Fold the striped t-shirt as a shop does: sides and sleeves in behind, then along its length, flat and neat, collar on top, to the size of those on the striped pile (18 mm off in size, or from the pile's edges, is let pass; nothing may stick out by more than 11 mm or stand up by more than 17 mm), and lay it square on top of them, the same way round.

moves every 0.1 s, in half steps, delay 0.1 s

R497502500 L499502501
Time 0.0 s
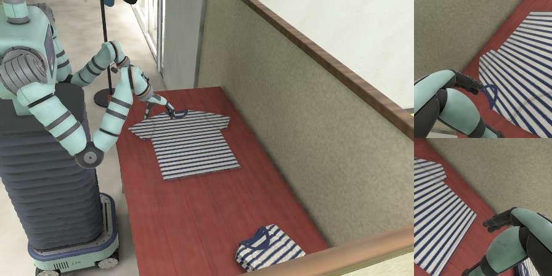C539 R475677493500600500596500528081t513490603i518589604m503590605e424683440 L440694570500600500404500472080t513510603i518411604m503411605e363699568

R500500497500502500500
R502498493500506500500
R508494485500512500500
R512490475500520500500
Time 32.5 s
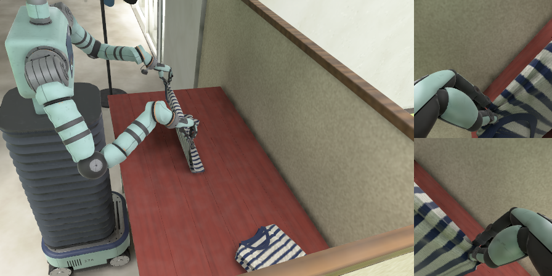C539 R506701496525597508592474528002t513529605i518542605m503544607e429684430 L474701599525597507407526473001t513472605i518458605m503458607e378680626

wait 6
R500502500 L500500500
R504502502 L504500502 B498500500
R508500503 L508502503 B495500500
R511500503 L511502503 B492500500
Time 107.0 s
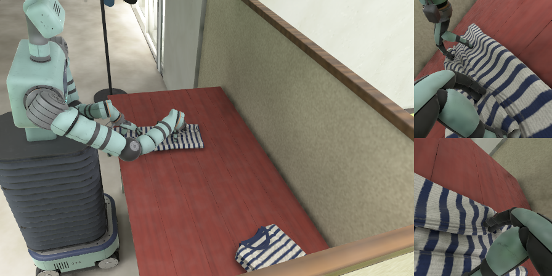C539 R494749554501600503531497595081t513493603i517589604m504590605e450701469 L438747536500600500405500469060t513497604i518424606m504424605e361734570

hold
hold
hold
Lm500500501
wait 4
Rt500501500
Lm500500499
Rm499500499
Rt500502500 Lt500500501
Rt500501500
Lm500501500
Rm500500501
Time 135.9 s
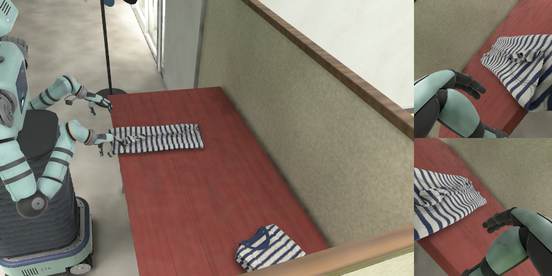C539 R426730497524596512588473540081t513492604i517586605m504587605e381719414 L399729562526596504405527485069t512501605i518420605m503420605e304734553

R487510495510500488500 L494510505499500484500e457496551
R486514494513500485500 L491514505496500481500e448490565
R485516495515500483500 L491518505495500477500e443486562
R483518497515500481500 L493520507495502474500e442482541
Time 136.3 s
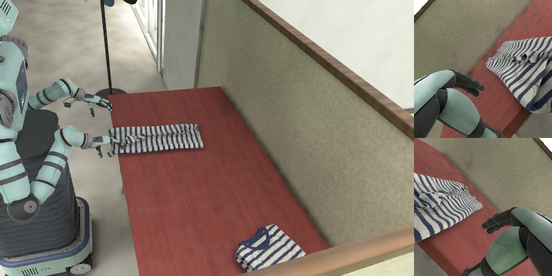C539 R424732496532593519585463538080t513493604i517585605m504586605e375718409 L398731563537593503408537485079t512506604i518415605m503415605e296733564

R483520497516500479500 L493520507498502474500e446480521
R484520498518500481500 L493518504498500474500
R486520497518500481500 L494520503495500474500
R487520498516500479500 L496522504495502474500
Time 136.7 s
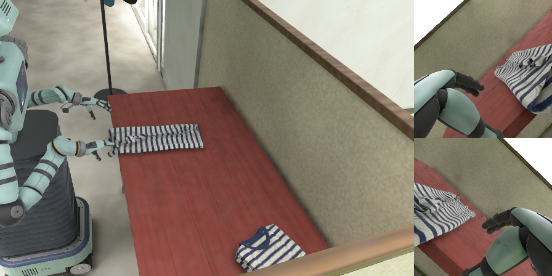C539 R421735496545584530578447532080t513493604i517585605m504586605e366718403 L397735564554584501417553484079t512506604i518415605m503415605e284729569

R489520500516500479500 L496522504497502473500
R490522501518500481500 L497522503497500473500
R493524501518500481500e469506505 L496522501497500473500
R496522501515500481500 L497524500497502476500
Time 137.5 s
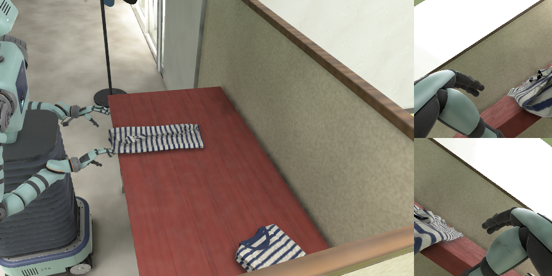C539 R418743497566557549557420517080t513493604i517585605m504586605e352721404 L397744565582557495443581484079t512506604i518415605m503415605e277725560

R497526508511492479500 L506526500502508476500
R497526511512490478500 L507526499502508476500
R498526513511490479500 L507526496501508477500
R498524513509492480500 L507526499501508477500
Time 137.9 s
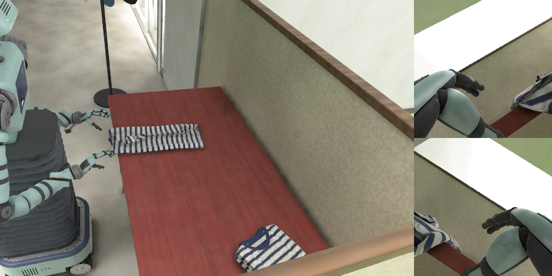C539 R417749500571541558541410513080t513493604i517585605m504586605e356723407 L398748565591541491458590489079t512506604i518415605m503415605e282728560

R498522513509494483500 L507524499501508480500
R498520510507494488500 L506518497502506484500
R498516507505496490500e519506518 L506514497503504489500
R500510506504498493500e532500511 L503510497502504493500e514506517
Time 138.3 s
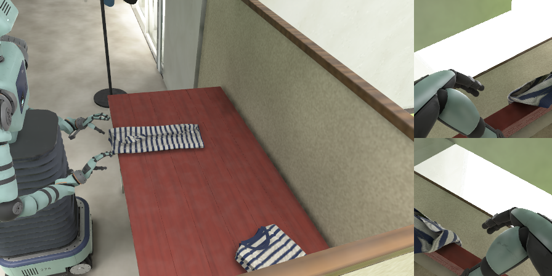C539 R417753502572527564528405509080t513493604i517585605m504586605e360726413 L400753564595527486472596492079t512506604i518415605m503415605e289731562

R500506503502498496500e532496502 L501506499e508502517
R500504500e517496498 L500504500499500499500e503500509
Le501500501
hold
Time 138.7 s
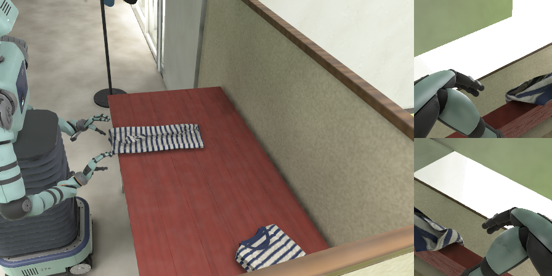C539 R417754503572523565524403507080t513493604i517585605m504586605e366725414 L401754564596523484475597492079t512506604i518415605m503415605e291731565

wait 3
R500502500
R501502501
hold
R500502500
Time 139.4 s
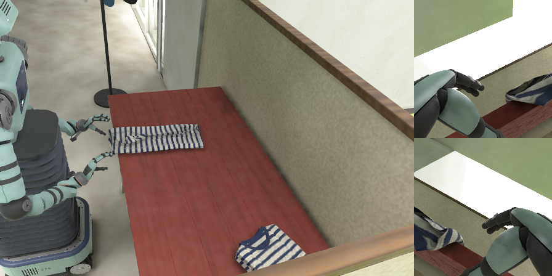C539 R417754503572523565525403508080t513493604i517585605m504586605e366725415 L400754564596523484475597492079t512506604i518415605m503415605e291731565

hold
L500502500
R498502504 L503502497
R500502511 L504502493
R499500520 L506502486e505502506
R499500528 L511502479e508502506
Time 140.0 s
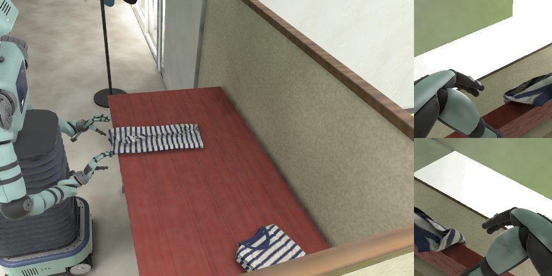C539 R417754505572523565525403507080t513493604i517585605m504586605e366726416 L401754562596523484475597492079t512506604i518415605m503415605e291732564

R499502534 L513502476
R499502534 L513502476
R499502531 L512502478
R499502528 L513502479
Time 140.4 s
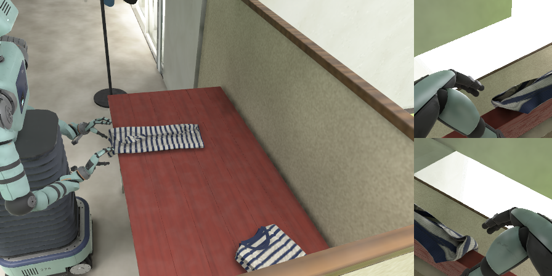C539 R417754512572523565525403507080t513493604i517585605m504586605e367728421 L404754557596523484475597492079t512506604i518415605m503415605e294732564

R501502524 L512502483
R501502521 L510502485
R501502518 L509502489501502501500
R501502513 L509502492
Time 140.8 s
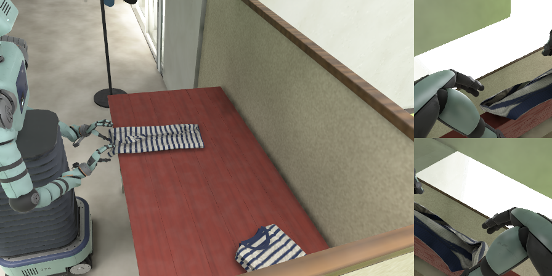C539 R418754518572523565525403507080t513493604i517585605m504586605e367729425 L407754553596523484475597492079t512506604i518415605m503415605e296733561

R503498509 L509498495
R503496506 L506496497
R503492503501500501500 L504492499
R503488503 L506488500
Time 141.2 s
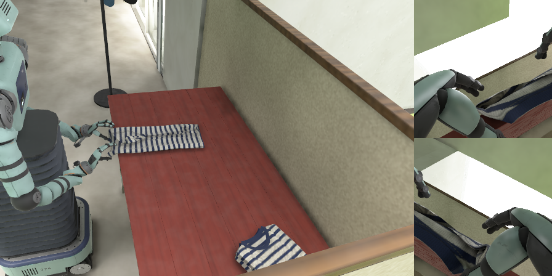C539 R418753519572523565525403507080t513493604i517585605m504586605e368730427 L409753553596524484475597493079t512506604i518415605m503415605e297733561

R500490503 L503490500
R500494500 L501494499
hold
hold
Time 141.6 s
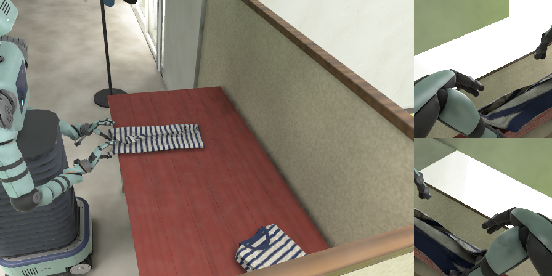C539 R419751520572524565525403507080t513493604i517585605m504586605e368729426 L410751552596524484475596493079t512506604i518415605m503415605e297733561

R499502501 L499502501
hold
hold
L500502500
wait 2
L500502500
hold
L500500500
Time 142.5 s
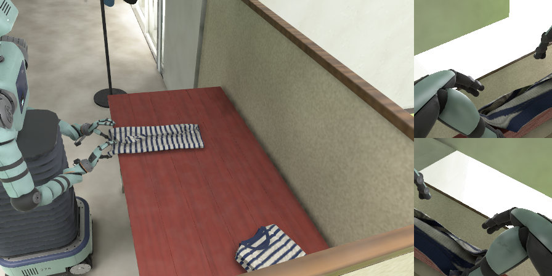C539 R419751520572523565525403507080t513493604i517585605m504586605e368729426 L410751553596524484475597493079t512506604i518415605m503415605e297733561

hold
Rt500507500i500494500m500495500 L500502500t500495500i500505500m500505500
hold
Rt499506500i500495500m500495500 Lt500495500i500505500m500505500
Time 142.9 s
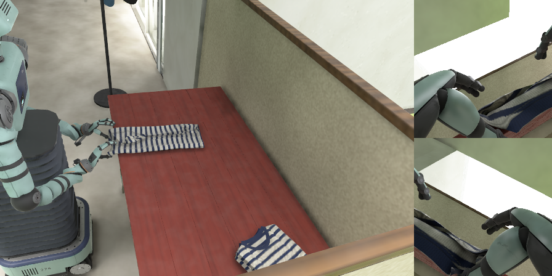C539 R419751520572523565525403507073t513497604i517582605m504583605e368729426 L410751553596524484475596493073t513504605i518418606m503418605e297733561

Rt499506500i500495500m500495500 Lt500496500i500504500m500505500
Rt500507500i501494500m500495500 Lt500496500i500505500m500505500
Rt500506500i501494500m500495500 Lt500496500i500504500m500505500
Rt500506500i500494500m500495500 Lt500496500i500504500m500505500
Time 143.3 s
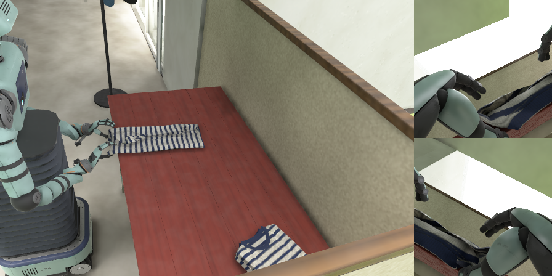C539 R419751520572523565525403507059t513505604i518575605m504577605e368729426 L410751553596524484475597493062t513498605i518424605m503424605e297733561

Rt500505500i500494500m500495500 Lt500496500i500505500m500505500
Rt500505500i500494500m500495500 Lt500496500m500505500
Rt500505500i500495500m500495500 Lt500496500i500505500m500505500
Rt500504500i500495500m500495500 Lt500496500i500505500m500505500
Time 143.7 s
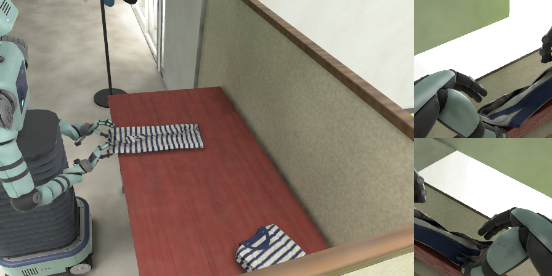C539 R419751520572523565525403507046t513510604i518567605m504571605e368729426 L410751553596524484475597493052t513494605i518429605m504430605e297733561

Rt500504500i500495500m500495500 Lt500496500i500505500m500505500
Rt500504500i500495500m500495500 Lt500496500i500505500m500505500
Rt500504500i500495500m499495500 Lt500496500i500505500m500505500
Rt500504500i500495500m499495500 Lt500496500i500505500m500505500
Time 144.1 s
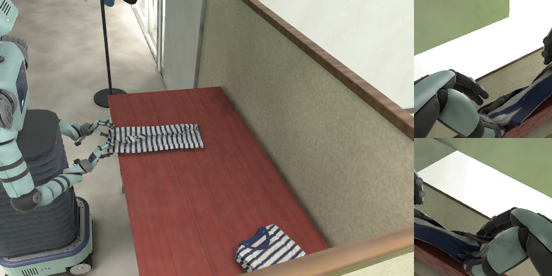C539 R419751520572523565525403507035t513515604i518561605m504565605e368729426 L410751553596524484475596493041t513489605i518435605m504436605e297733561

Rt500504500i500496500m500495500 Lt500496500i500505500m500505500
Rt500504500i500495500m500495500 Lt500495500i500505500m500506500
Rt500504500i500495500m500495500 Lt500495500i500505500m500506500
Rt500504500i500495500m500495500 Lt500495500i500506500m500506500
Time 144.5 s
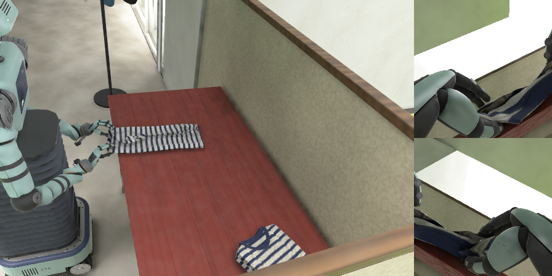C539 R419751520572523565525403507025t513519604i518556605m503559605e368729426 L410751553596524484475597493029t513484605i517442605m504443606e297733561

Rt500504500i500495500m500495500 Lt500495500i500506500m500506500
Rt500505500i500495500m500495500 Lt500495500i500506500m500506500
Rt500505500i500494500m500495500 Lt500495500i500506500m500506500
Rt500505500i500494500m500494500 Lt500495500i500506500m500506500
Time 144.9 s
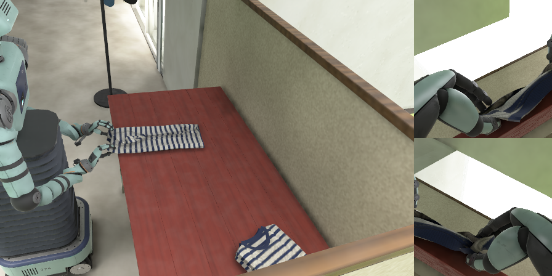C539 R419751520572523565525403507016t513523605i518551606m503553606e368729426 L410751553596524484475597493016t513479605i517449606m504450606e297733561

Rt500506500i500493500m500494500 Lt500495500i500506500m500506500
Rt500506500i500492499m500494500 Lt500494500i500506500m500506500
Rt500506500i500491498m500494500 Lt500494500i500507499m500507499
Rt500507499m500493499 Lt500494500i500507498m500508499
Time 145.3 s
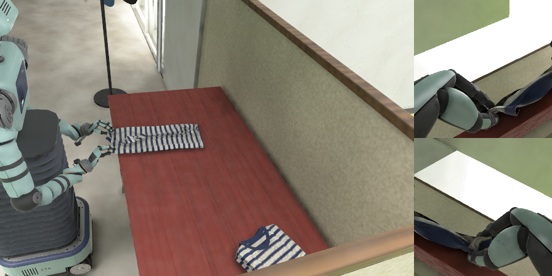C539 R419751520572523565525403507006t512527605i518545606m503546606e368729426 L410751553596524484475597493005t513473605i518455606m503455607e297733561

Rt501509499m500493499 Lt500493499i500506498m500503498
Rt501507498m500497498 Lt500491499
Rt501512497i498492497m501495497 Lt500492498m501507497
Rt502516495i498489496m501493497 Lt501489496i499507497m501509496
Rt502517495i498488496m501492497 Lt501485495i498510496m501511496
hold
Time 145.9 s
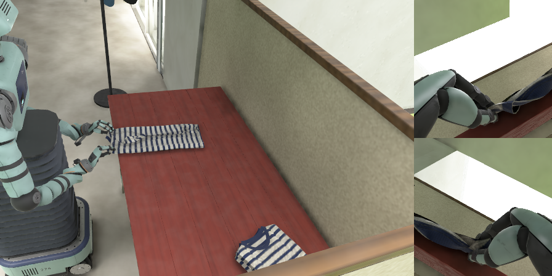C539 R419751520572523565525403507003t512528606i519542606m503544607e368729426 L410751553596524484475597493001t513470605i518458606m504455607e297733561

hold
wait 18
R500500500 L500502500
R500498500499500501500 L500500500500500503500
R500494500498500504500 L500496500498500504500
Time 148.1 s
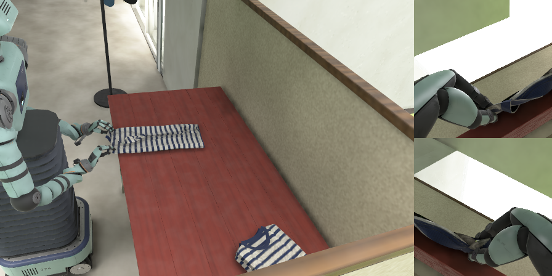C539 R418751520572523565525403507002t512529606i519542606m503544607e368729426 L410750553596524484475597493001t512470605i516458605m504456608e297733561

R500488500498498507500 L500490500497500506500
R501482501498498507500 L500484500497498508500
R501478501497500508500 L500478500497498508500
R503476500497502511500 L503476500497500511500
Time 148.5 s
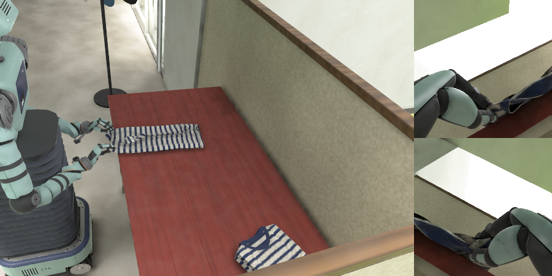C539 R419748520570528565529405509002t512529606i519542606m503544607e368728424 L410748553595528484470595491000t512471605i516458606m504458607e295733561

R503474500495500513500 L503476500497500514500
R503476500495500515500 L504476502495500515500
R504476502495500515500 L504476502494500514500
R507476502495500515500 L507476502494500514500
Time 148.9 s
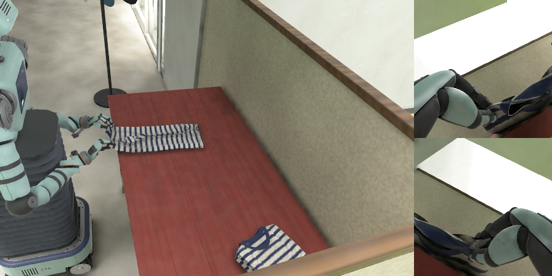C539 R419742520567537564539409512002t512528606i519542606m503543607e367727420 L411743553591537483461591489000t512471605i516458606m504458607e292732561

R507478502495500515500 L510478502495500515500
R510480502497500514500 L510480502495500515500
R513480502497500514500 L510480502495500515500
R513480502495500515500 L511480503495500515500
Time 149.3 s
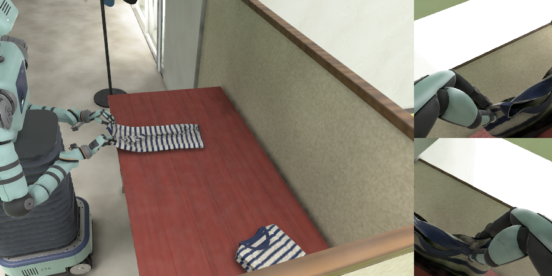C539 R421737520562547562550415515002t512528606i519542606m503543607e367727418 L413738553586547481450585485000t512471605i516458606m504458607e291732563

R513482502495500515500 L513482505495500515500
R513484502495500515500 L514484503495500515500
R514486503495500515500 L513484502495500515500
R514486503495500515500 L513486502495500515500
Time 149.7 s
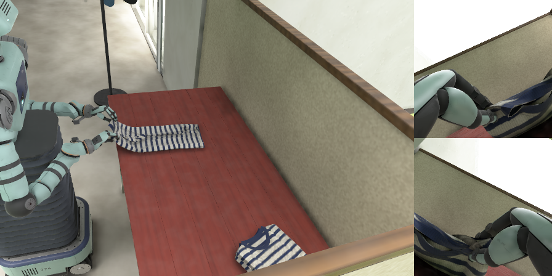C539 R424733521556557561560422518002t512528606i519542605m504543607e369726418 L415733554580557479440578482000t512471606i516458605m504459607e294732567

R514488503495500515500 L514488503495500515500
R514490503495500518500 L515490505497498517500
R514490503495500518500 L515490505497500517500
R514490503495500515500 L516490502494500517500e535504522
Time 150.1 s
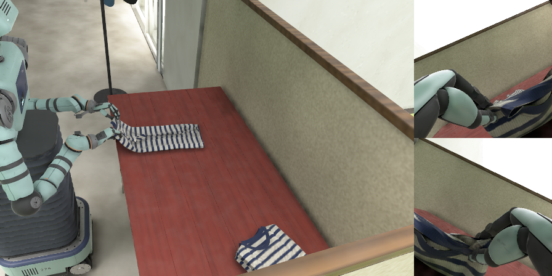C539 R427730521548566558569431521002t512528606i519542605m504543607e374725419 L419731554572566478431569479000t512471606i516458605m504459607e300733569

R517490503495500515500 L516490502494500517500e536502524
R518490505494500517500 L517490503495500515500e537502522
R517490503494500517500 L518492505495500515500e540500523
R517492503495500515500 L518492505495500515500e542500516
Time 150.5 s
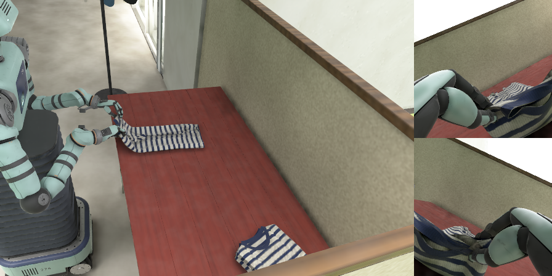C539 R431728522539573556577441523002t512528606i519542605m504543607e381723421 L422728555563573475423559477000t512471606i516458605m504459607e308734574

R518492505495500515500 L518492505497500517500e542500510
R520492503495500515500 L518492505497500517500e545498513
R521492505495500515500 L520492503495500515500e546494520
R520494506494500517500 L521494505495500515500e546492523
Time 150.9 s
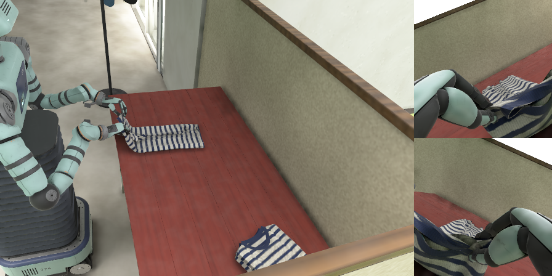C539 R435726523530580553584452525002t512528606i519542605m504543606e388720423 L426727556554580472416548475000t512471606i516458605m504459607e318734578

R521494505494500517500 L520494506495500515500e546490520
R521496505495502515500 L520496506495500515500e543492511
R518496505497500514500 L520496503495500515500e541492506
R517496503497500511500 L517498503495500513500
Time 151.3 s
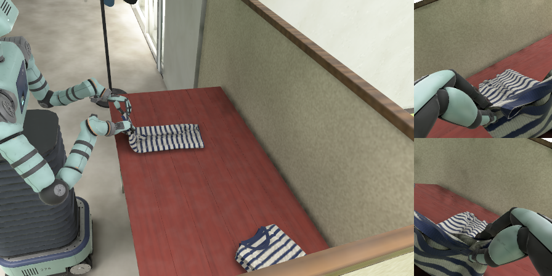C539 R440725524519585549589464527001t512528606i519542605m504542606e395716426 L431725557544584469411536474000t512471606i516458605m504459607e328732582

R514498503498500510500 L514498503498500510500
R510500502497500508500 L511500503498500507500
R507500502497500506500 L507498502497498506500
R504500502498500504500 L504500502498500504500
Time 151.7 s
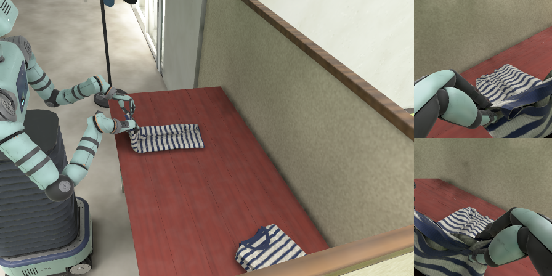C539 R443725525512587547592472528001t512528606i519542605m504542606e399714428 L435725558536587467408528473000t512471606i516458605m504459607e334730582

R503500500 L501500501500500503500
L500500500
hold
hold
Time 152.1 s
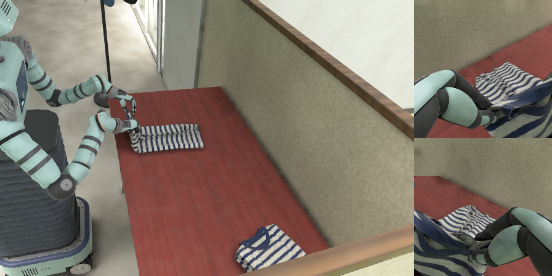C539 R444725525510588547593474528001t512528606i519542605m504542606e400713429 L435725558534588466407526472000t512471606i516458605m504459607e336730582

L497502500
hold
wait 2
R496500498 L496500498
hold
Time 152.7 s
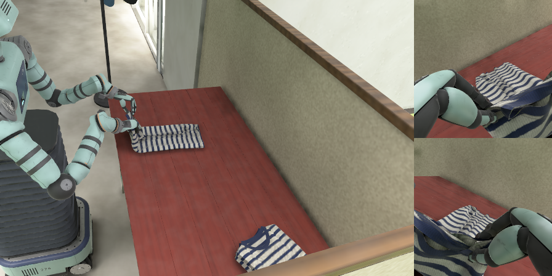C539 R444724525511588547592474528001t512528606i519542605m504542606e400713429 L435725558534588466407526472000t512471606i516458605m504459607e336730582

hold
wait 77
R497498500 L497498500
R497494500 L497494500
R499486499 L499486499
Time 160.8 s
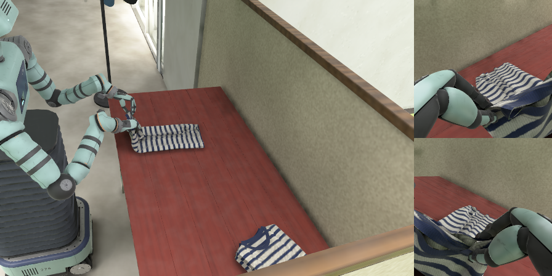C539 R444724525510588547593474528001t512528606i519542605m504542606e400713428 L435724558534588466407526472000t512471606i516458605m504459607e336730582

R499478499 L499478499
R496472498 L496472498
R494468497 L496468498e518490516
R496466496501500501500 L494466497501502499500e522484532
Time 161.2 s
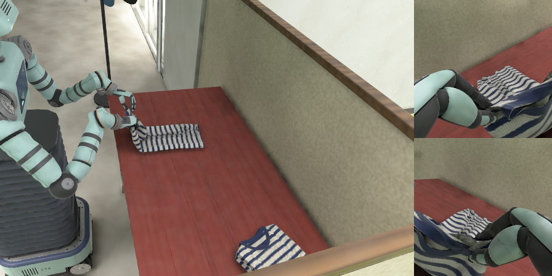C539 R444719525511588547592474528001t511528606i519542605m504542606e402712429 L435719558534587466407526472000t512471606i516458605m504459607e338729582

R496466498 L494464497e521486522
R494466497 L494464497e521490505
R493464496 L494464497e521492499
R493466496500500497500 L493466496
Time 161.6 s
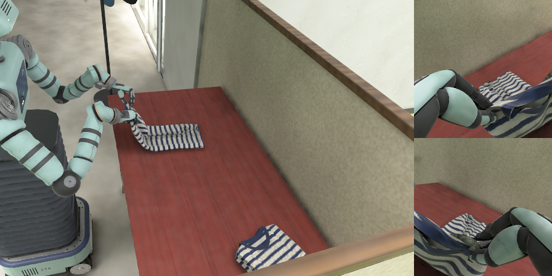C539 R443711524510587547593474528001t511528606i519542605m504542606e404709430 L434711557535588466407526473000t512471606i516458605m504459607e343726586

R492466497 L492466497500500497500
R490466495500500497500 L489466497502500496500
R489466497502500496500 L489466497502500496500
R487468495502500496500 L487466495502500496500
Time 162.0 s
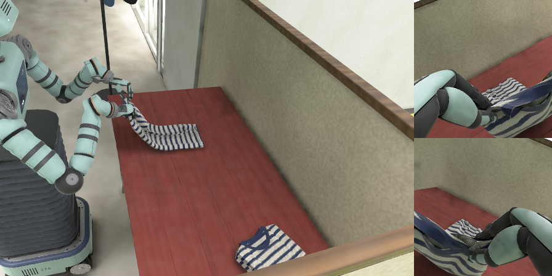C539 R441703524512587548592472527001t511528606i519542605m504542606e407707431 L432703557536587467408528473000t512471606i516458605m504459607e347725585

R485468495502500496500 L486468494502500496500
R485468495 L486468494502500496500
R485466495502500496500 L483468494500500497500
R483468494 L482468495500500497500
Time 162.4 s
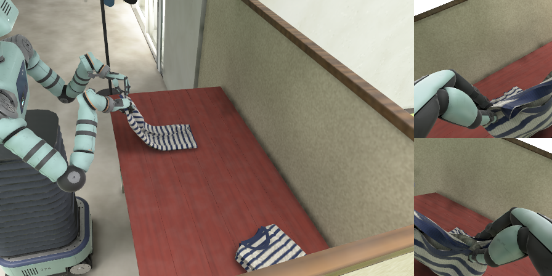C539 R439695523514586549591470527001t512528606i519542605m504542606e409705432 L430695556539586468409531473000t512471606i516458605m504459607e350724584

R482470495500500497500 L482470495502500496500e514488512
R483474497502500496500 L483474494e512488516
R486480497 L487480495500500497500e511492503
R490488495 L490486495
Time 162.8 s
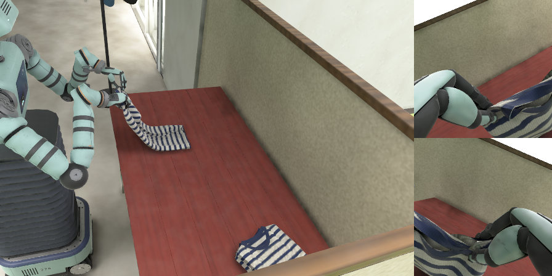C539 R435688522517585549590467527001t512528606i519542605m504542606e411703433 L426689555541586468410534474000t512471606i516458605m504459607e353722585

R494494497 L493492498
R496496498
hold
hold
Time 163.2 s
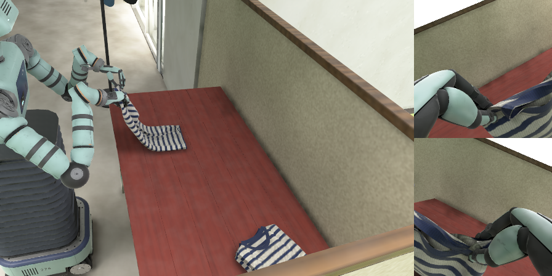C539 R434687521517585550590467527001t512528606i519542605m504542606e411702433 L426687554542585468410534473000t512471606i516458605m504459607e355721585

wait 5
R501502501 L501502499
R507502502 L506502500
R517504503499500501500 L516504502500500503500
R524506505498500504500 L524506505498500504500
